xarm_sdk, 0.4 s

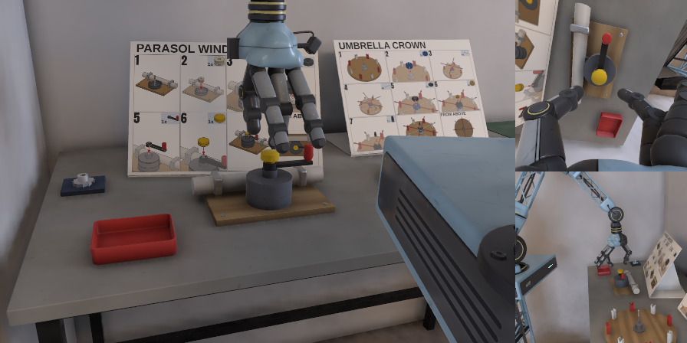R 506 340 931, 0 0 -100, -91 -42 0, 59, tips 0 -42 176, 30 125 157, 0 40 178, -30 125 157. Camera -230 354 1139, 93 -1 -36, 0 -100 2
arm.set_servo_cartesian([505.7, 340.0, 931.2, 179.9, -0.1, -65.3])
arm.set_gripper_position(329)
arm.move_thumb(0.0, -42.4, 176.0)
arm.move_index(30.3, 124.7, 156.8)
arm.move_middle(0.0, 39.9, 177.8)
arm.move_ring(-30.3, 124.7, 156.8)

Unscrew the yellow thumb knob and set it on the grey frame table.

arm.set_servo_cartesian([515.9, 328.0, 901.5, 179.9, -0.1, -65.3])
arm.set_gripper_position(245)
arm.move_thumb(0.0, -35.0, 176.1)
arm.move_index(30.3, 125.7, 156.8)
arm.move_middle(0.0, 33.2, 177.8)
arm.move_ring(-30.3, 125.7, 156.8)
